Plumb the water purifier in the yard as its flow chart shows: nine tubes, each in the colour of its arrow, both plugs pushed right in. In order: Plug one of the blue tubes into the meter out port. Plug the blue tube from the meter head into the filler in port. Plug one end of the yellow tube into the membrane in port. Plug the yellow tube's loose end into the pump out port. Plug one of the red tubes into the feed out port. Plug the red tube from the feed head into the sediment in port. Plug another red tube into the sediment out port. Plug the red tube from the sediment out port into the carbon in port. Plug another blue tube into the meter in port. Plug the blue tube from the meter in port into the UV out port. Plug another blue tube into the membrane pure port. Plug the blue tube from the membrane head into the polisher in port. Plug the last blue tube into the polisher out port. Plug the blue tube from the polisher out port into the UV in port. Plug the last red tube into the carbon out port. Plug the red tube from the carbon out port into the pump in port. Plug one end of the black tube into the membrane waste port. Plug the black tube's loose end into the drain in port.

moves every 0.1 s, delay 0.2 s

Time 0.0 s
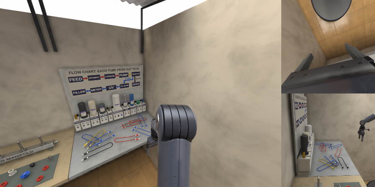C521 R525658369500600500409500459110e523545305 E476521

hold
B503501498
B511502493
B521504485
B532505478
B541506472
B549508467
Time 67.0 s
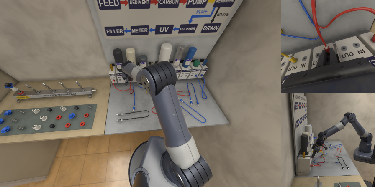C554 R477650395497591542400501491013e514557305 E523554

hold
hold
R501499502500500501511
hold
R502499502501500500500
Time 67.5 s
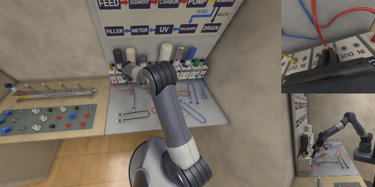C554 R476650395496591542400500491019e514557305 E523554

hold
R504500498500500499500
R504501490497500499500
R502502483496500500500
R501501482496500500500
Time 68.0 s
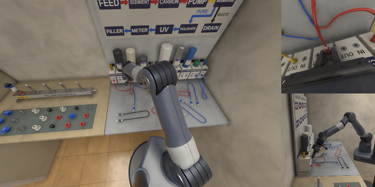C554 R477651393497591540400500491024e514556304 E523554

R502501486496500499500
R501500493
hold
hold
R501499499500500501476
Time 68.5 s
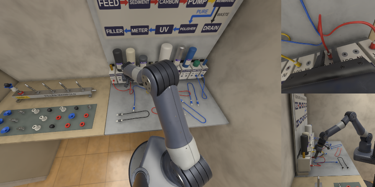C554 R477651388497593536400500491024e514555303 E523554

hold
hold
hold
hold
hold
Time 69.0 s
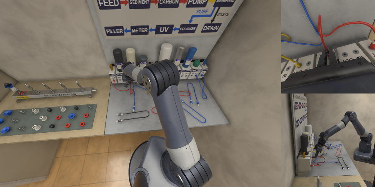C554 R477652388496593536400500491009e514555303 E523554

R500499501
R500498505
R500498511501500500500
R499498514502500500500
R499497517
R499496518
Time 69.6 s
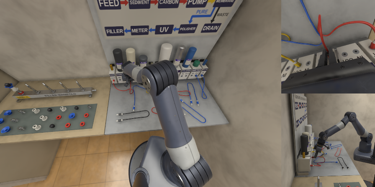C554 R477652389498594534400501491008e514556305 E523554

R499495520
hold
R499495519
R499496511
R500497503
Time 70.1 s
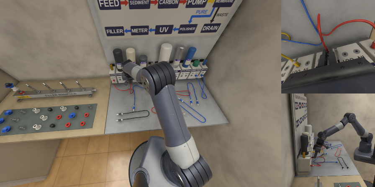C554 R477652391498595531400501491008e513558307 E523554

R500497500505500501500
R501497499502500501520
hold
R501498500
R501500499501500500500
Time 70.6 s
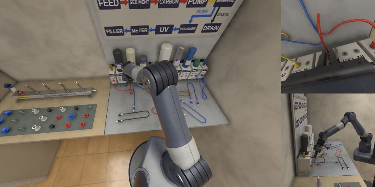C554 R477651389497594535400500491022e514556304 E523554

hold
hold
hold
R503485493500498500500
R508472486500495500500
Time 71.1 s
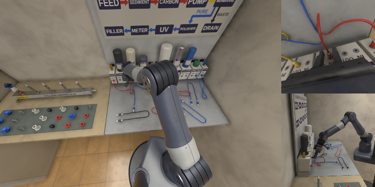C554 R477652389497593536400500491028e514555303 E523554

R519469484500488500500
R529475485500482500503
R536483488500480500500
R539491491500481500500
R541498493499482500500
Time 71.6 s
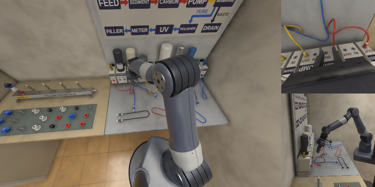C554 R489639382488593534406500467031e525544294 E523554

R541500495500482500500
R542502496500482500500
R544504495500482499500
R546505496500482499500
R547506496500482500500
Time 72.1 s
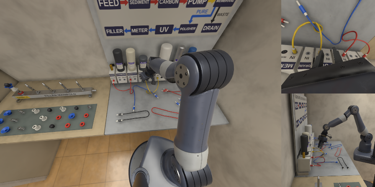C554 R511639379478593528422500438031e537540293 E523554

R549508496500481500500
R551510496500479499500
R553513497500477499500
R553517497500475500500
R548523496500473500500
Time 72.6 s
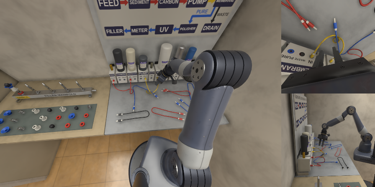C554 R539645378469594517451500413031e551543298 E523554

R540528497500473499500
R524529498500480499500
R510526499500489500500
R502515498500495500500
hold
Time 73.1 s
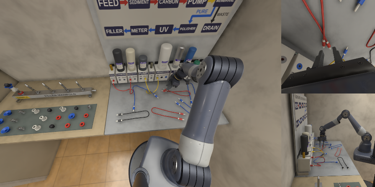C554 R556659377465594504489500401031e561555309 E523554

R500499499
hold
R498500499501500500482
R488500500
R479503501500499502500
R478511500500498503500
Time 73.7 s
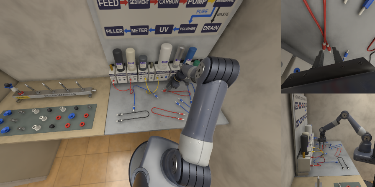C554 R555661377465594504490500400023e560555310 E523554

R484518499501498502517
R492516499
R500510499500500501500
R508505499
R513501498
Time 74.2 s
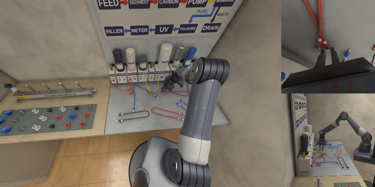C554 R547668378462592503493500400028e558559313 E523554

R515500497
R514501498
R510501498
hold
hold
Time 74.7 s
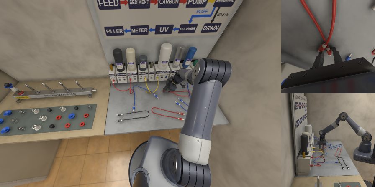C554 R553669377461592503493500400030e562560313 E523554

R501501499500500499470
hold
hold
hold
hold
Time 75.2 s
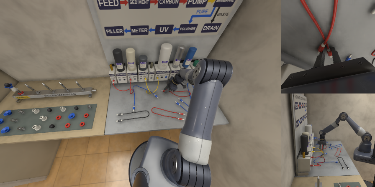C554 R553669377462592503493501400017e562560313 E523554

hold
hold
hold
hold
R501488498
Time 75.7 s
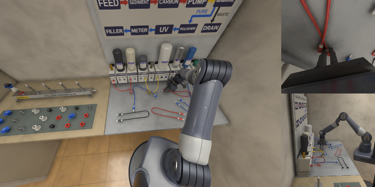C554 R553669377462592503492501400013e562560313 E523554

R503472497
R508455496
R513444494
R519440491
R521440489
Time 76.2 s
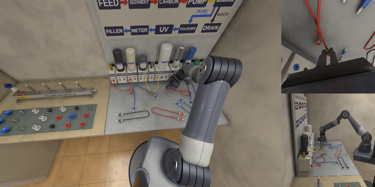C554 R557651376462592503492501400013e562551305 E523554

R522440488
R523441487
R523441485
R522441484
R519441482
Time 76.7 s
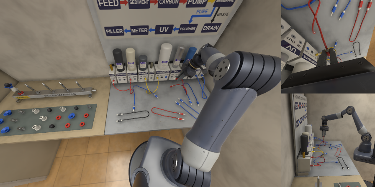C554 R569619369462593503492501400013e564541291 E523554

R517440481500500501500
R512440480500501501500
R507440479500503500500
R498441477500506500500
R488442476499510500500
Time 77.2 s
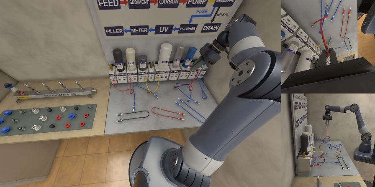C554 R577586359462592505490501401013e563535280 E523554

R478446476499513500500
R469450476500516500500
R463455477500519500500
R461461479500523500500
R465473485499527500500
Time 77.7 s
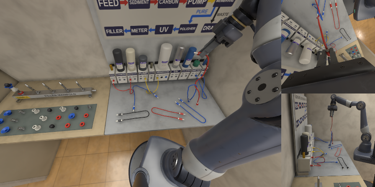C554 R564557346465593514463501407013e554528263 E523554

R470486492499530500500
R471508504500531500500
R468527514500529500500
R465540520499524500500
R464545522500519500500
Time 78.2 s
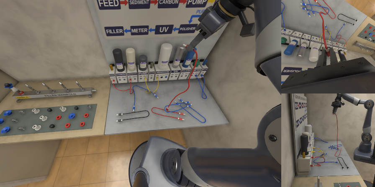C554 R545556345478593530420500440013e547525248 E523554

R465546523500515500500
R464547522500513500500
R464549523500512500500
R465548523500511500500
R466549523500510500500
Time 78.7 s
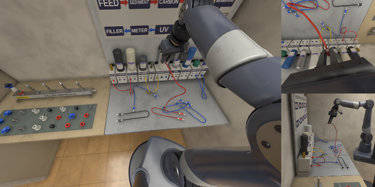C554 R525581358488593534406501465013e545526254 E523554

R466549522500509500500
R466550522500508500500
R468550522500508501500
R469552522500507501500
R470552522500506500500
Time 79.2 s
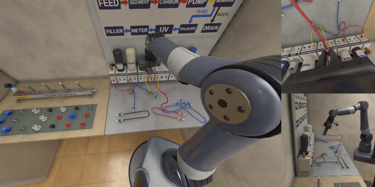C554 R507608370494593535402500482013e536530273 E523554

R472553521500506500500
R474554520501505500500
R477555519
R482554517
R490544513
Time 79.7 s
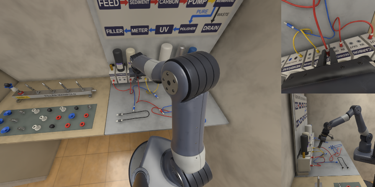C554 R491637381498593536400501492013e524543293 E523554

R495531508
R499516503
R501505500
hold
hold
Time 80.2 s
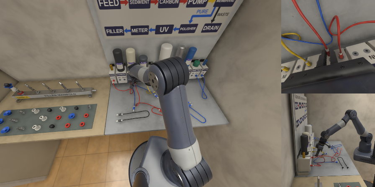C554 R488652386497593537400501491013e519551301 E523554

hold
R500499505499500500500
R500499509
R500500508
R500499505
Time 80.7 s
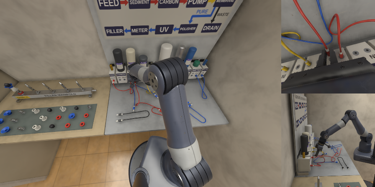C554 R487652388497593535400501491013e519552302 E523554

R500498505
R500499506
R500500509
R500499512
R500499514
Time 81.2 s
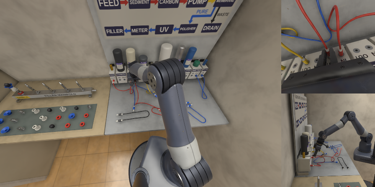C554 R487652392498594535400501491013e519555305 E523554

R499499515502500501500
R499499515
R499499517
R499499519
R499499520
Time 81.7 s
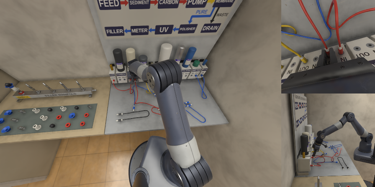C554 R487652395498595532400501492014e518558309 E523554

R499499517505500501500
R499499516
R500499509
R500499502505500501500
R501499500
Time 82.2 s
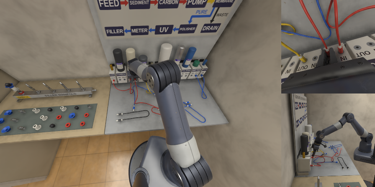C554 R487652395498595533400500492013e518558309 E523554

R501499498
hold
R501498499501500500500
hold
hold
R501498498501500500515
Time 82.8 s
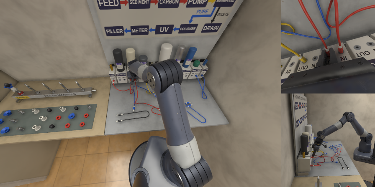C554 R487652394497594535400500491013e519556306 E523554

hold
hold
R500500499500500500500
R500498498
R502486492500503500500
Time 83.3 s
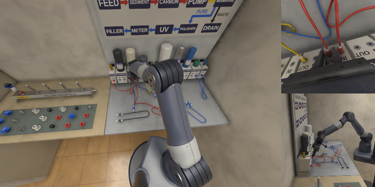C554 R487652394497593535400500491028e519556306 E523554

R505474484500507500500
R509472477500516500500
R514476472500525500496
R518483469500529500500
R522490467500531500500
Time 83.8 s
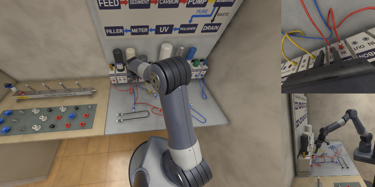C554 R491641385505594535401500515024e520547297 E523554

R526496465500533500500
R528499464500534500500
R531502461500536499500
R533505460500537499500
R534507459500537500500
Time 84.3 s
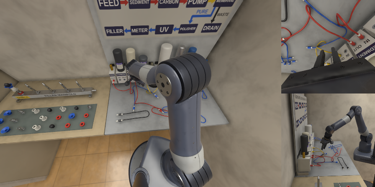C554 R505639366525593526429500570024e523540288 E523554

R534509460500537500500
R533510461500537500500
R532512462500538500500
R530514464500538500500
R528517467500537500500
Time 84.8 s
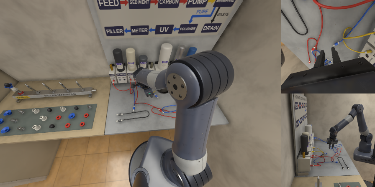C554 R523645345535593504491499600024e528536284 E523554

R525521472499536500500
R520524477499534500500
R514526485500525499500
R508523492500515499500
R503513497500507500500
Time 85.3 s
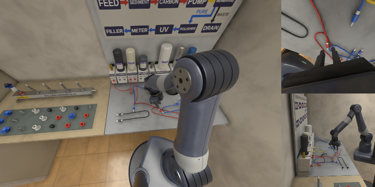C554 R534657331531593482551500586024e532539290 E523554

R501504499
hold
hold
R504504498501504502495
R506508497502507503500
R506509497502505502500
